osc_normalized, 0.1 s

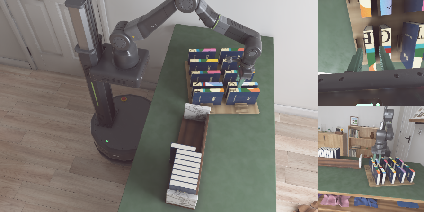R 701 -93 178, -6 -3 -100, -23 97 -1, 33. Base. Camera 531 -1148 1281, -14 59 -80, 97 23 0

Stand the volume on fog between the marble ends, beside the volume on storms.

[0.055, 0.085, -0.003, -0.006, 0.049, 0.002, 0.40, 0.000, 0.000, 0.000]
